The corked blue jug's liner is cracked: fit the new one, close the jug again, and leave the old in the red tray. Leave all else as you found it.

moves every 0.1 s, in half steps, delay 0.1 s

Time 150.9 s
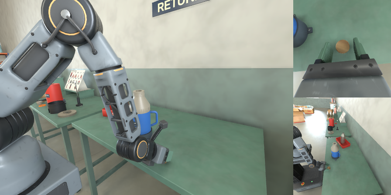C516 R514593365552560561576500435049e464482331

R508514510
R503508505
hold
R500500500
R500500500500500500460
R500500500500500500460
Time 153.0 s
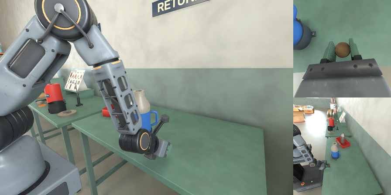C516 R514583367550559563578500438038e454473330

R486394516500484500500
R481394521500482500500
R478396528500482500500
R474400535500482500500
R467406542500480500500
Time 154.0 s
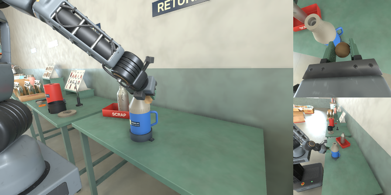C516 R499532387528560575594500465038e415457326

R446460572500486500500
R450472563502488500500
R464484545
R480494526500496500500
R491498512
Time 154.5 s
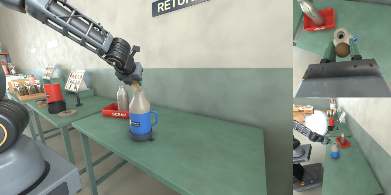C516 R486524403520559578597500475038e411457325

R496500507
hold
hold
hold
hold
hold
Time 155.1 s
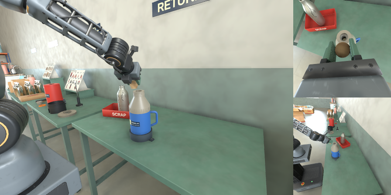C516 R485524404520560578597500476038e411457325

R506500520
R512500539
R516504550
R516506548
R513510537
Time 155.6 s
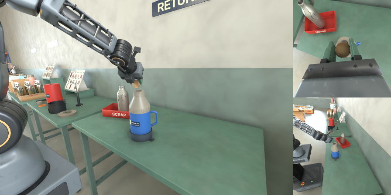C516 R488525414520560578597500476038e417458330

R509514526
R505516515
R503518507
R500520500
R500520498
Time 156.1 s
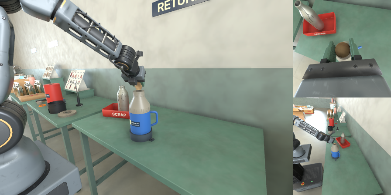C516 R490529418520560578597500476038e421459333

R500518500
R500516500
hold
hold
hold
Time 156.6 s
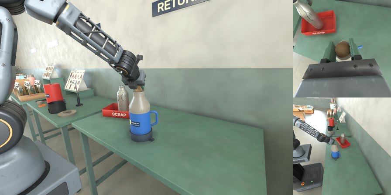C516 R490533418520560578597500476038e422459334

R502508498
R502516498
R500522498500500500500
R500528500
hold
hold
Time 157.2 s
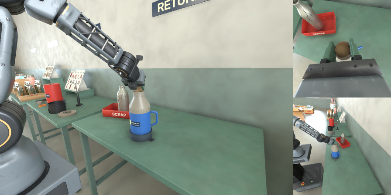C516 R489533418520557579597499476038e423459335

R502518498
R502512498
R502506498
R502500498
hold
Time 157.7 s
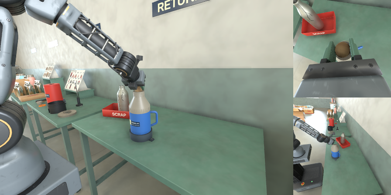C516 R490533418520559579597500476038e422459334

hold
R502498498
hold
hold
R502496498
hold
hold
R500500500
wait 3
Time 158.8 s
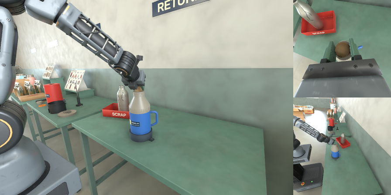C516 R489533418520559578597500476038e422459334

R500500498500500500514
hold
hold
hold
hold
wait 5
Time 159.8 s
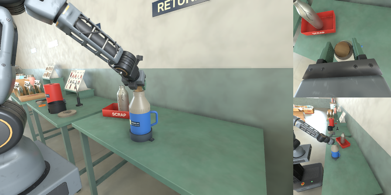C516 R490533418520559578597500476052e422459334

R498494491500500500540
R494478470500500500540
R489462447500500500533
R481450424
R480448418
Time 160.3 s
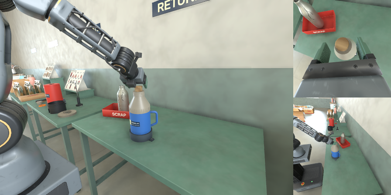C516 R488527410520559578597500476083e414457327

R481452426
R486462442
R488474459
R492482470
R494486478
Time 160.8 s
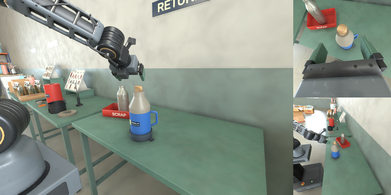C516 R484517393520559578597500476093e401457320

R497490485
hold
hold
hold
hold
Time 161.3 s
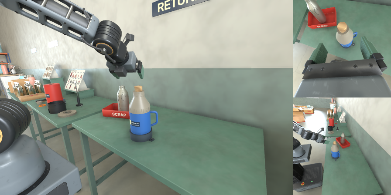C516 R483515391520559578597500476093e400457320

hold
hold
hold
hold
hold
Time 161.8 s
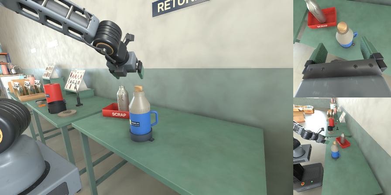C516 R483515391520559578597500476093e400457320

done
